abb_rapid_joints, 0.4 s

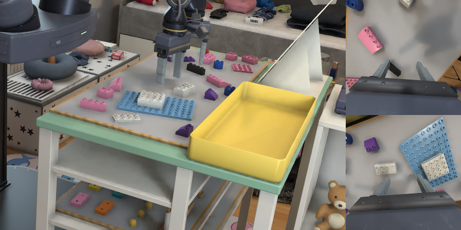R joints -33 60 -22 87 -1 42 32, 503 -52 65, 0 0 -100, -18 -98 0, 74. L joints 5 48 10 100 -43 41 -34, 479 160 59, 1 0 -100, -94 -34 0, 74. Torso joints 535. Base. Camera 1007 -1461 545, -30 88 -37, 92 36 12
T_ROB_R: MoveAbsJ [-33.4,60.1,-22.1,87.3,-0.7,42.0,31.6], vmax, fine, tool0;
T_ROB_R: g_MoveTo 74.0;
T_ROB_L: MoveAbsJ [5.4,47.7,9.8,100.4,-42.7,40.7,-33.7], vmax, fine, tool0;
T_ROB_L: g_MoveTo 73.6;
Set_torso [534.9];
Set_base [0.0,0.0,0.0];

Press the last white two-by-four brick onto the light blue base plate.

T_ROB_R: MoveAbsJ [-34.3,66.9,-20.9,75.5,0.4,47.5,34.5], vmax, fine, tool0;
T_ROB_L: MoveAbsJ [14.6,41.9,1.8,101.0,-34.4,37.6,-19.6], vmax, fine, tool0;
